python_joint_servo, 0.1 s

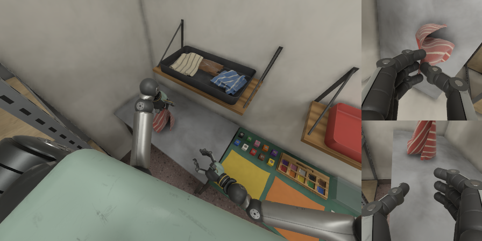R joints 46 40 -123 106 40 -6 117, 387 31 143, 48 82 -30, 87 -42 26, 40, tips 0 -30 145, 23 28 147, 0 28 147, -23 28 147. L joints 9 -4 16 119 -15 -105 -5, 539 315 263, 38 6 -92, -92 5 -38, 0, tips 0 6 143, 23 -3 144, 0 -11 147, -23 -3 144. Torso joints 851. Base. Head 23 54. Camera 121 28 827, 53 23 -81, 39 -92 0
right.servo_j([0.801, 0.700, -2.143, 1.855, 0.699, -0.112, 2.047])
right.gripper.move(0.040)
right.move_thumb(0.000, -0.030, 0.145)
right.move_index(0.023, 0.028, 0.147)
right.move_middle(0.000, 0.028, 0.147)
right.move_ring(-0.023, 0.028, 0.147)
left.servo_j([0.160, -0.075, 0.283, 2.086, -0.262, -1.826, -0.092])
left.gripper.move(0.000)
left.move_thumb(0.000, 0.006, 0.143)
left.move_index(0.023, -0.003, 0.144)
left.move_middle(0.000, -0.011, 0.147)
left.move_ring(-0.023, -0.003, 0.144)
torso.move(0.851)
base.move(0.000, 0.000, 0.000)
head.move(0.397, 0.950)

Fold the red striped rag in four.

right.servo_j([0.801, 0.701, -2.143, 1.857, 0.700, -0.112, 2.046])
right.gripper.move(0.041)
left.servo_j([0.138, -0.084, 0.253, 2.162, -0.262, -1.828, -0.067])
left.move_thumb(0.000, -0.001, 0.139)
left.move_middle(0.000, -0.003, 0.143)
left.move_ring(-0.023, -0.003, 0.143)
head.move(0.395, 0.948)
